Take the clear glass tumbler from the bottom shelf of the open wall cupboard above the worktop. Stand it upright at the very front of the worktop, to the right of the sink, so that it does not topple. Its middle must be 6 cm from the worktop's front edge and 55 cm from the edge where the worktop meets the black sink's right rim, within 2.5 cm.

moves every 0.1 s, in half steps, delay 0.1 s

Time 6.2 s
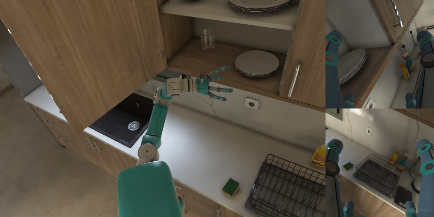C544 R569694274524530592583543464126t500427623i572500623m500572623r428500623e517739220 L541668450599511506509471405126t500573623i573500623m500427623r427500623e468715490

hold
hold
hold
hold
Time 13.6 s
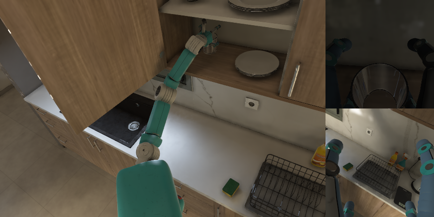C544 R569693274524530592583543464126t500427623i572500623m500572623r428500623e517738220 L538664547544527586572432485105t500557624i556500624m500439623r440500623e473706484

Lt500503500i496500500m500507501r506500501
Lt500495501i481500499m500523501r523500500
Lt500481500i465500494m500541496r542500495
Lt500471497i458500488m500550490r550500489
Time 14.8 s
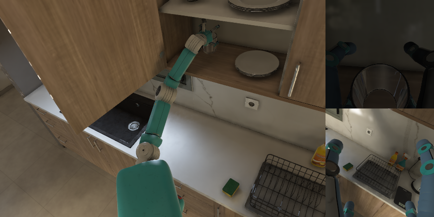C544 R569693274524530592583543464126t500427623i572500623m500572623r428500623e517738220 L537662547544527586572432485098t500553623i553500623m500441622r440500622e474704483

L493480494m500515501r515500501
Lm500516501r516500501
Lm500517501r518500501
Lm500518501r519500501
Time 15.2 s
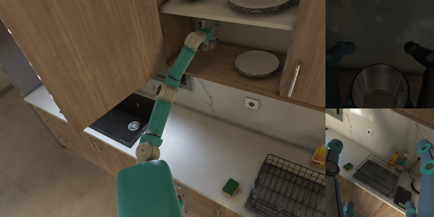C544 R569693274524530592583543464126t500427623i572500623m500572623r428500623e517738220 L537659546544527586572432485098t500553623i553500623m500442622r440500622e475702481

Lm500519501r520500501
Lr521500501
Lm500521500r522500500
Lr523500500
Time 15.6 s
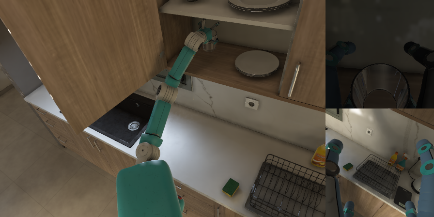C544 R569693274524530592583543464126t500427623i572500623m500572623r428500623e517738220 L537659546544527586572432485098t500553623i553500623m500442622r441500622e475702481

L497496497m500523500r524500500
L493494488m500524500r525500500
L486494475m500525500r526500500
L482494462500504500500m500526500r527500500
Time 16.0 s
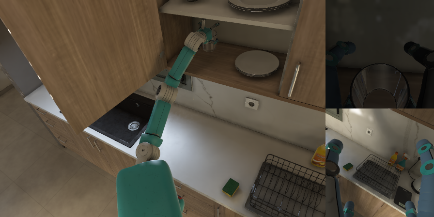C544 R569693274524530592583543464126t500427623i572500623m500572623r428500623e517738220 L537659545544527586572432485098t500553623i553500623m500442622r442500622e474703482

L479494448500506500500m500527499r528500499
L477492433500510500500m500528499r528500499
L479492419500514500500m500529499r529500499
L485490406498520499500m500530499r530500498
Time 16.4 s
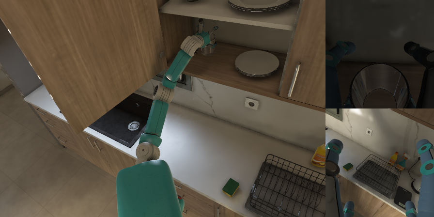C544 R569693274524530592583543464126t500427623i572500623m500572623r428500623e517738220 L533658532549527583571432480098t500553623i553500623m500442622r442500623e468705486

L489490397498526501500m500531499r531500498
L492492394499532502500m500532498
L495492393500534500500m500533498r532500497e484496504
L498494396498536499500r533500497
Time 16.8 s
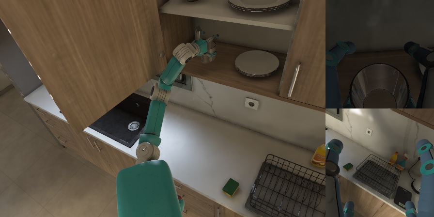C544 R569693274524530592583543464126t500427623i572500623m500572623r428500623e517738220 L532657510565527571565432466098t500553623i553500623m500442622r442500623e465705487

L501496399498538499500m500534497r534500497
L506498404500538500500m500535497r535500497
L507500408499538502500m500536496r535500496
L507502415499538502500m500537496r536500496
